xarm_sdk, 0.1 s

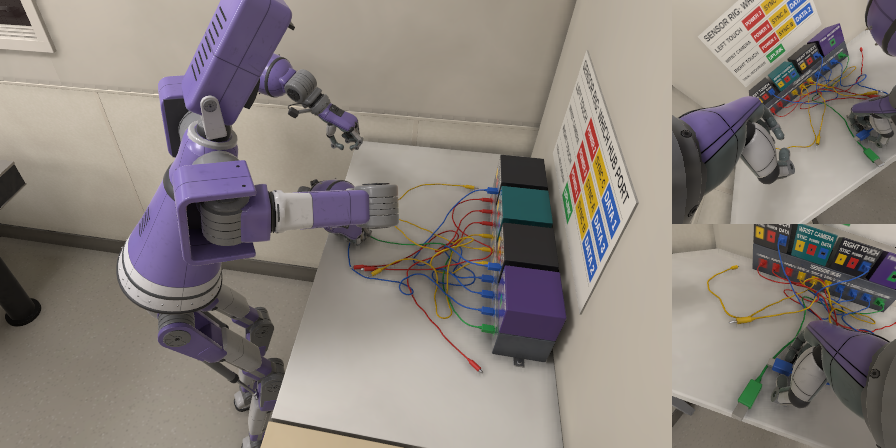R 387 33 -4, 18 28 -94, 85 -53 0, 14, tips 18 26 106, 17 68 108, 6 43 74, -10 40 66. L 428 188 188, 14 -12 -98, -77 60 -19, 7, tips 17 -31 106, 18 -63 108, 6 -43 74, -10 -40 66. Base. Camera 45 -946 1041, 21 69 -69, 95 -31 -3
right.set_servo_cartesian([386.8, 33.4, -3.8, 179.8, -19.2, 57.8])
right.set_gripper_position(126)
right.move_thumb(17.6, 26.4, 106.3)
right.move_index(17.1, 67.9, 107.7)
right.move_middle(6.4, 43.3, 74.1)
right.move_ring(-10.1, 40.4, 65.9)
left.set_servo_cartesian([428.5, 188.3, 188.3, -169.2, -0.4, -128.1])
left.set_gripper_position(64)
left.move_thumb(17.0, -31.0, 106.2)
left.move_index(17.9, -62.9, 108.1)
left.move_middle(6.4, -43.5, 74.5)
left.move_ring(-9.8, -40.3, 66.1)
base.move(0.0, 0.0, 0.0)

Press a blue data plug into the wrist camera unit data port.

right.set_servo_cartesian([386.6, 33.0, -4.1, 179.8, -19.1, 57.8])
right.set_gripper_position(127)
right.move_thumb(17.5, 26.2, 106.5)
right.move_index(16.8, 67.9, 107.7)
right.move_middle(6.4, 43.3, 74.2)
right.move_ring(-10.2, 40.7, 65.8)
left.set_servo_cartesian([428.5, 188.6, 187.9, -169.2, -0.5, -128.1])
left.move_thumb(17.3, -31.1, 105.7)
left.move_index(17.9, -62.6, 108.1)
left.move_middle(6.4, -43.6, 74.6)
left.move_ring(-9.8, -39.9, 66.0)
